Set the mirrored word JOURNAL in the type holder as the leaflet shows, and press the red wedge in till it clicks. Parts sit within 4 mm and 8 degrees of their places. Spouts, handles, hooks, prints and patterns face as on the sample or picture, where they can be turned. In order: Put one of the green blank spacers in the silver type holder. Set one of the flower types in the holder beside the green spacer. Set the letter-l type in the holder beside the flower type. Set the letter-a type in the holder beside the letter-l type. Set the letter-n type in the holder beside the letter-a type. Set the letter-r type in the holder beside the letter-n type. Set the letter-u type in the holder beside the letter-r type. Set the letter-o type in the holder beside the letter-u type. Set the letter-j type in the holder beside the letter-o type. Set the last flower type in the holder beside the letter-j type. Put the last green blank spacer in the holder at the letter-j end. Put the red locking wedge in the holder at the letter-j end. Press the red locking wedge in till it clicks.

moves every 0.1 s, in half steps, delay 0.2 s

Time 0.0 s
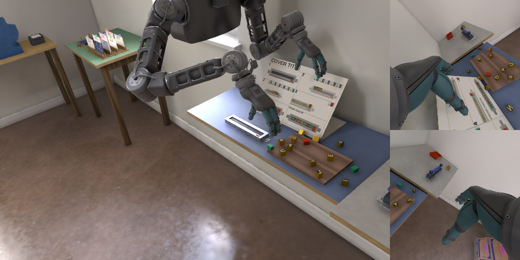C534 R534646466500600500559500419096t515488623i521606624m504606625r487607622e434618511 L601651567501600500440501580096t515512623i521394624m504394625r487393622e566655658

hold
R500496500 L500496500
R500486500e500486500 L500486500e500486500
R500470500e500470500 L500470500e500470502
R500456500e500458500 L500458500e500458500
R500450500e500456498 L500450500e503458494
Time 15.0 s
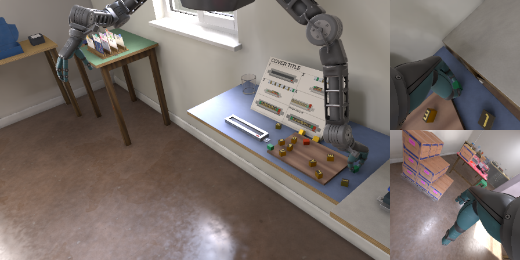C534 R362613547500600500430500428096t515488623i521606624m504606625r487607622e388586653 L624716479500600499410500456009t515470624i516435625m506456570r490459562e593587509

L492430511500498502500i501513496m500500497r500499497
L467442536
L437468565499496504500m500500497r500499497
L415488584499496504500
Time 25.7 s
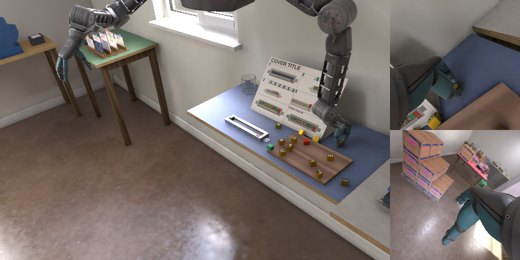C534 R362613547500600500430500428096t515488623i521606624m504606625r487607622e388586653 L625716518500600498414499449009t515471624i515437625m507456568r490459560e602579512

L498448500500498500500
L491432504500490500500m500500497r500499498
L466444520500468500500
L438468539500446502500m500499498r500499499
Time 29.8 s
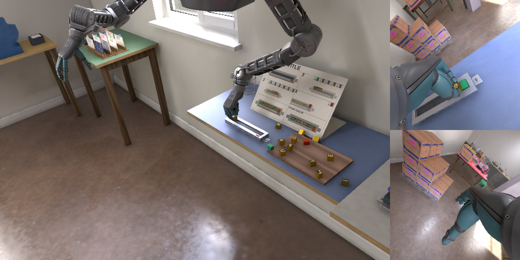C534 R362613547500600500430500428096t515488623i521606624m504606625r487607622e388586653 L518712586514599509578483560010t515471624i515436625m507455563r490457556e591610549

L500506502490500512500
L505508507486500518500
L504508509486500518500
L502504509490500512500
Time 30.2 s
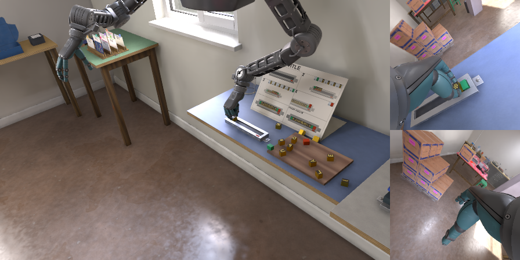C534 R362613547500600500430500428096t515488623i521606624m504606625r487607622e388586653 L518713586507600503579493561010t515471624i515437625m507455563r490457556e591611551

L501502506495500507500
hold
hold
hold
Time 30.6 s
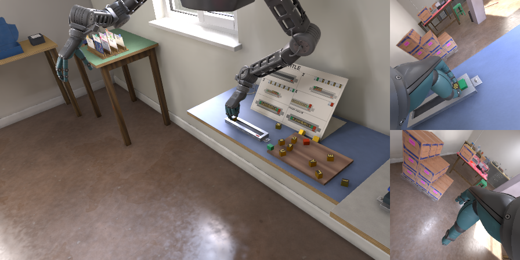C534 R362613547500600500430500428096t515488623i521606624m504606625r487607622e388586653 L518714587500600498580501561010t515471624i515437625m507455563r490457556e591611553

hold
Lt501493498i501507498
Lt499500500i500501500
Lt500502500i500498500
Lt500504500i500496500
Lt500505500i500493500m500500502r500501502
Lt501505500m500501505r500501505
Lt500502500m499500506r500502506
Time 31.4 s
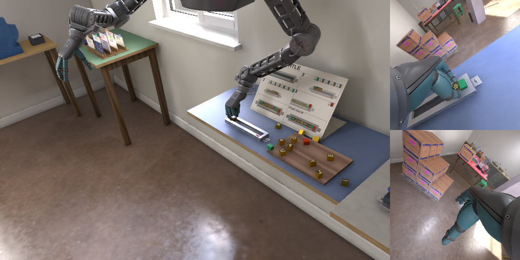C534 R362613547500600500430500428096t515488623i521606624m504606625r487607622e388586653 L518714587500600499580501561015t515475624i515434625m507455563r490457556e591611553

Li500499500m499500506r500502506
L500492500t500499500m499500506r500501505
L500482500m500501504
L508470491500498500500m500501503
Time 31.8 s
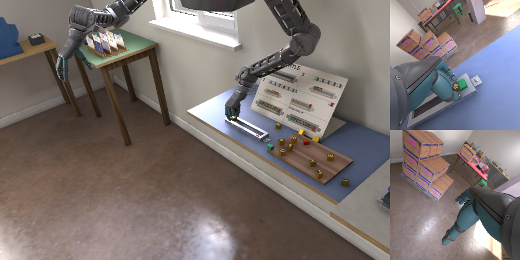C534 R362613547500600500430500428096t515488623i521606624m504606625r487607622e388586653 L518714587500600499580501561020t515478624i515429626m506456570r490460563e591611553

L515458476500494500500m500500502r500500501
L532462451500486500500t500501500
L549482422500478500500e533464453
L561498402500474500500e532460447
